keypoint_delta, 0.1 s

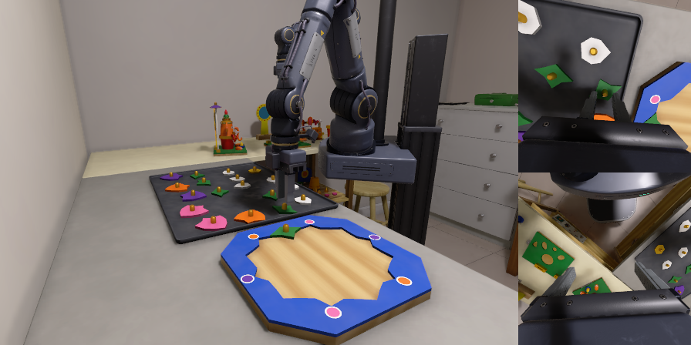R 108 23 1301, 0 100 0, -30 0 -95, 110. L 59 259 698, 0 100 0, 48 0 -88, 28. Base. Camera 304, -1 27 96, 100 2 0

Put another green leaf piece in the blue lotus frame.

R500500500500500500500500500 L500503500500500499500500499 B500500500
